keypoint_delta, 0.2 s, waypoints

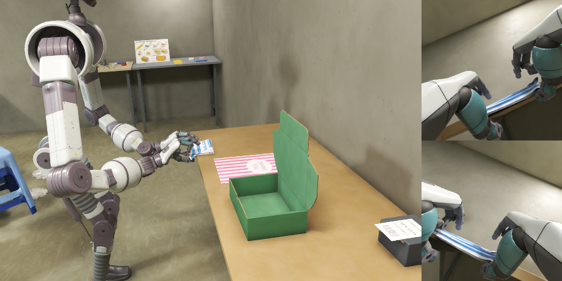R -116 654 1579, 87 37 33, 37 -93 5, 45, tips 21 13 154, 22 103 155, 8 54 93. L -129 673 1701, 93 37 -5, -37 93 -6, 45, tips 21 -13 153, 21 -103 155, 9 -54 93. Base. Camera 666, -2 36 93, 100 5 0

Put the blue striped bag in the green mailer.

R502502500503494501498507500t500505500i500495500m500500499 L498497500502494500497506499t500495500i500504500m500500500 B500500500
